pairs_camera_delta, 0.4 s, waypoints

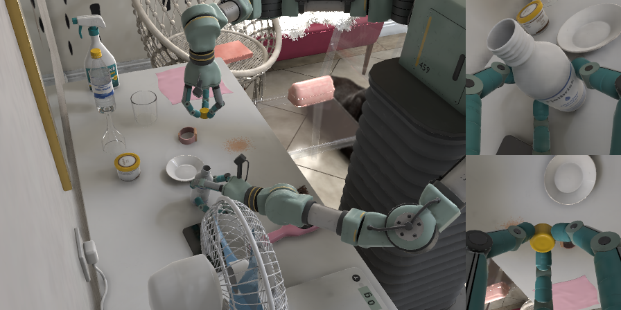R -74 -115 1220, -1 76 65, -82 -37 43, 21, tips 0 -19 146, 15 9 146, -17 10 146. L -82 88 1203, -83 -10 55, 51 -55 66, 47, tips 0 39 147, 23 -15 145, -22 -16 145. Camera 917, 2 -76 -65

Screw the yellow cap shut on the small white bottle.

R: position x=-9 y=+77 z=-83 rotation rx=+0.4 ry=-23.0 rz=-19.0 grip=-15 thumb thumb_x=+0 thumb_y=+15 thumb_z=-8 index index_x=-18 index_y=-12 index_z=-12 middle middle_x=+18 middle_y=-12 middle_z=-11 | L: position x=+1 y=+2 z=+2 rotation rx=+0.0 ry=+0.1 rz=-0.1 grip=-15 thumb thumb_x=+0 thumb_y=-22 thumb_z=-6 index index_x=-3 index_y=+15 index_z=-4 middle middle_x=+0 middle_y=+16 middle_z=-4
